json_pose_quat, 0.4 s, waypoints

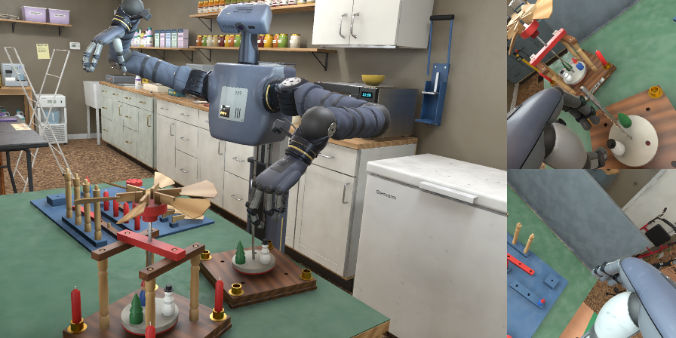R 461 -228 412, 0 0 -100, 100 0 0, 96, tips 15 -12 123, 21 106 124, 4 106 125, -13 107 122, -28 104 102. L 559 528 148, -4 -6 -100, -98 18 3, 32, tips 15 -24 124, 24 -70 126, 7 -70 125, -10 -40 66, -21 -39 59. Base. Camera 1237 1057 466, -74 -63 -24, -66 75 5
{"right": {"position": [0.461, -0.228, 0.412], "rotation": [0.000, -0.707, -0.707, 0.000], "gripper": 0.096, "thumb": [0.015, -0.012, 0.123], "index": [0.021, 0.106, 0.124], "middle": [0.004, 0.106, 0.125], "ring": [-0.013, 0.107, 0.122], "little": [-0.028, 0.104, 0.102]}, "left": {"position": [0.559, 0.528, 0.148], "rotation": [0.036, 0.641, -0.767, 0.012], "gripper": 0.032, "thumb": [0.015, -0.024, 0.124], "index": [0.024, -0.070, 0.126], "middle": [0.007, -0.070, 0.125], "ring": [-0.010, -0.040, 0.066], "little": [-0.021, -0.039, 0.059]}, "base": [0.000, 0.000, 0.000]}

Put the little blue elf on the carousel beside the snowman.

{"left": {"position": [0.586, 0.490, 0.247], "rotation": [0.030, 0.580, -0.814, 0.001], "gripper": 0.033, "thumb": [0.015, -0.023, 0.125], "index": [0.024, -0.071, 0.126], "middle": [0.007, -0.071, 0.125], "ring": [-0.010, -0.041, 0.066]}}
